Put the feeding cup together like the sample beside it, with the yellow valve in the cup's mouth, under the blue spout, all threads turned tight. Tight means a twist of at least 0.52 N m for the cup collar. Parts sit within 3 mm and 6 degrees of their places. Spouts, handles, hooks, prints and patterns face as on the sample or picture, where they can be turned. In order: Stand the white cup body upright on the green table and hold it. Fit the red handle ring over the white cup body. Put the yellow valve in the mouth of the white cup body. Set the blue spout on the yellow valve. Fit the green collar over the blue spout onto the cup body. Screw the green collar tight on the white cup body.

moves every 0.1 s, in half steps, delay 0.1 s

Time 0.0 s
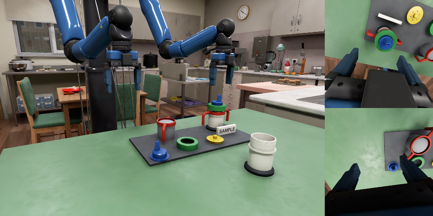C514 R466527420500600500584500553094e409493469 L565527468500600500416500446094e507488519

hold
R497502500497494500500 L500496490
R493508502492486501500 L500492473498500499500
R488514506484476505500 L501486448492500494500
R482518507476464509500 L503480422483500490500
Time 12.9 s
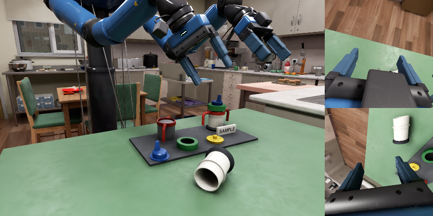C514 R530509370553583487431552549075e444478432 L575498384540570441417500444094e514489482

R499534502e500538500 L499534502e500536500
R500542500e500540500 L500542500e500540500
R500552500e500542500 L500550500e499544502
R500546500e500540500 L500544500e499542502
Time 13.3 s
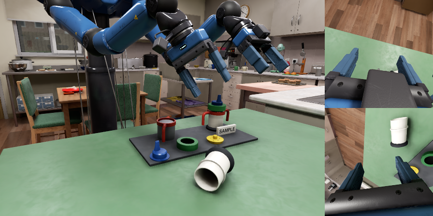C514 R530517370553584487431552549075e443486432 L575507384540570441417500444094e514496482

R500538500e500538500 L500538500e500538500
R499536502e500538500 L500536500e500538500
R497536500e500538500 L499536502e500538500
R499534502e500536500 L499534502e500538500
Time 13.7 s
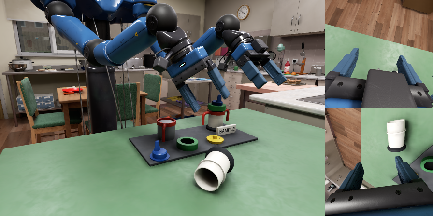C514 R530527370553584487431552549075e443494432 L575516384540570441417500444094e514505482

R500532500e501536498 L500534500e501536498
R500538500e500538500 L500536500e501538498
R500538500e500538500 L500538500e500540500
R499538502e500540500 L500538500e500540500
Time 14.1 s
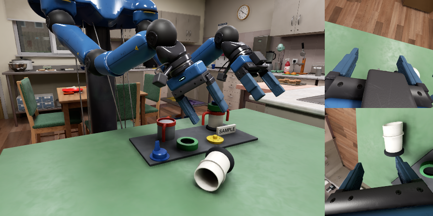C514 R530535370553584487431552549075e443503432 L575524384540570441417500444094e514514482

R499540502e500540500 L500540500e500540500
R500538500e500538500 L499538502e500540500
R500536500e501538498 L499538502e500540500
R500538500e500540500 L500538500e500540500
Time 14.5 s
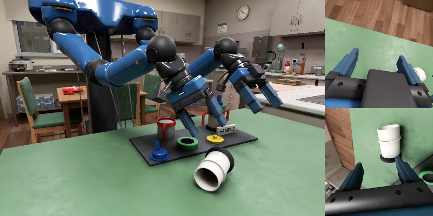C514 R530544370553583487431552549075e443512432 L575533384540570441417500444094e514522482

R499540502e500540500 L500538500e500540500
R499538502e500538500 L500536500e500538500
R500536500e500536500 L499536502e500538500
R500536500e501536498 L499536502e500538500
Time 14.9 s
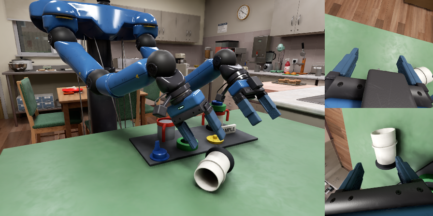C514 R530553370553584487431552549075e443521432 L575542384540570441417500444094e514531482

R500536500e500538500 L500536500e500538500
R499532502e500538500 L500532500e501536498
R499524502e501534498 L500524500e502534497
R500514500e501522498 L500514500e501522498
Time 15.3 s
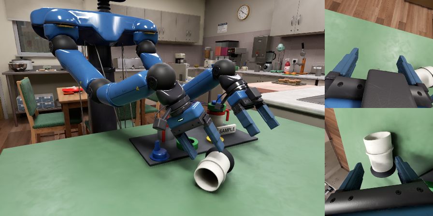C514 R530560370553584487431552549075e443529432 L575549384540570441417500444094e514539482

R500504500
hold
hold
L499502502
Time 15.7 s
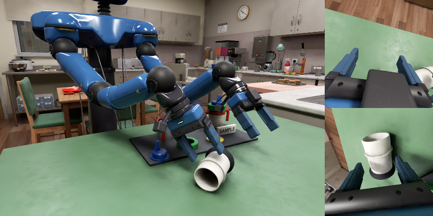C514 R530561370553583487431552549075e444532432 L575550384540570441417500444094e515542482

hold
R503504500
R507512500502502501500
R513520500503504502500
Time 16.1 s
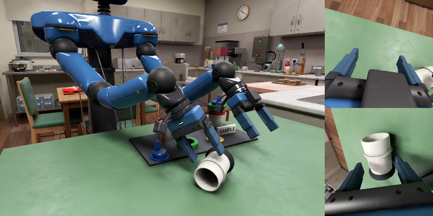C514 R531562370553584487431552550075e444531432 L575551384540570441417500444094e515542482

R518530499
R522534497500502503500
R517530498
R511520498
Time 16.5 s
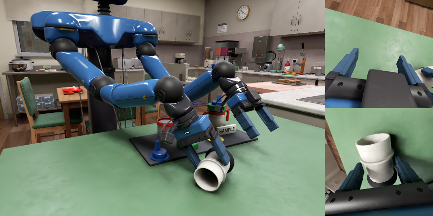C514 R535569369551585487431550552075e446527432 L575551384540570441417500444094e515542482

R508514499
R508510499
hold
hold
